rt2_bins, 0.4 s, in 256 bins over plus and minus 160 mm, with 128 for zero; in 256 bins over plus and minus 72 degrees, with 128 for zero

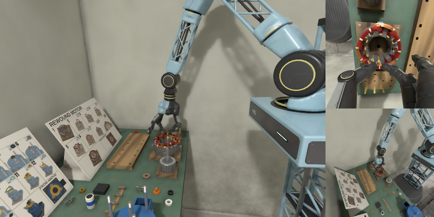R 519 -308 867, 9 -1 -100, 99 -7 9, 12, tips 0 -19 175, 30 95 176, 0 16 178, -30 95 176. Base. Camera 438 639 1292, 10 -95 -30, -99 -10 -4

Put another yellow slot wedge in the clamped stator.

0 133 84 137 128 128 128 233 128 129 129 128 144 119 128 129 128 128 143 120 128 128 128
